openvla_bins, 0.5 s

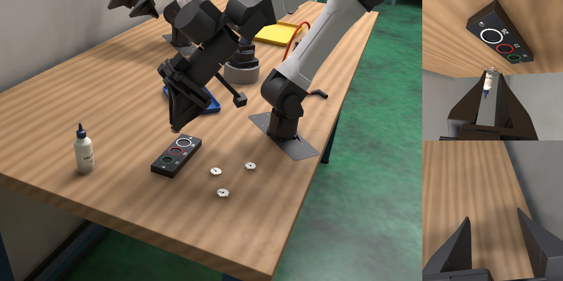R -262 -382 1230, -47 86 -20, -86 -39 31, 75. L -68 -33 835, -67 71 21, 32 53 -78, 21. Camera 502, 5 -84 -54

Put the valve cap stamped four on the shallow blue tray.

128 128 128 128 128 128 255 125 71 188 128 168 154 54
